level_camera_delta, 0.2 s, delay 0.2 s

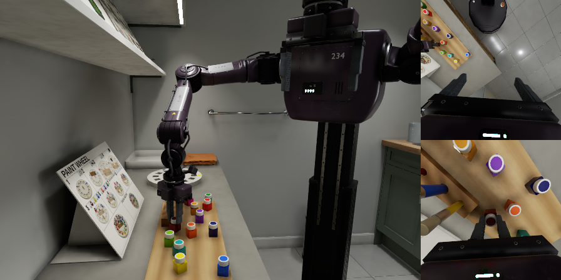R -113 408 786, 0 100 0, 82 0 -57, 25. L 198 -15 493, 0 100 0, 78 0 -63, 110. Base. Camera 470, 0 18 98, 100 -1 0

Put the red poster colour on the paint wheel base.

R530441552500498500475 L501500501 B500500500
